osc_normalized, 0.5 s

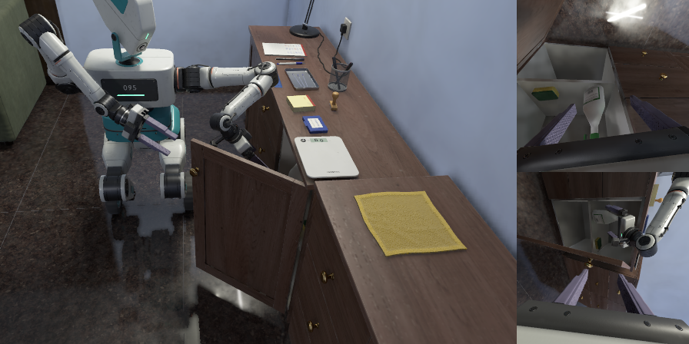R 396 148 319, 39 83 -40, 14 38 92, 70. L 338 485 194, -15 61 -78, -97 -24 0, 128. Camera 1595 228 1156, -76 16 -62, 15 99 7

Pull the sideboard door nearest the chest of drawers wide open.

[0.053, 0.019, -0.159, 0.180, -0.055, 0.078, -0.10, 0.000, 0.000, 0.000, 0.000, 0.000, 0.000, -1.00]
